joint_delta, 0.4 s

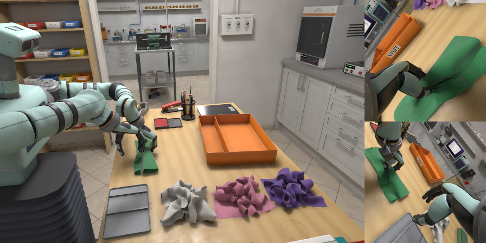R joints 111 86 -88 128 -118 68 -145, 468 -192 1051, 0 0 -100, 94 34 0, 44, tips 13 11 104, 18 68 106, 3 68 105. L joints 87 34 -68 99 93 -108 115, 507 0 930, -19 0 -98, -98 2 19, 10, tips 13 -27 104, 18 -50 104, 4 -50 105. Torso joints 214. Base. Camera 555 -868 1448, 11 90 -41, 99 -13 -3

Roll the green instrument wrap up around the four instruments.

R501501500502500501501501t500500500i500500500m501501501 L508503502498518496498491t501493498i500502499m500503499 B500500500
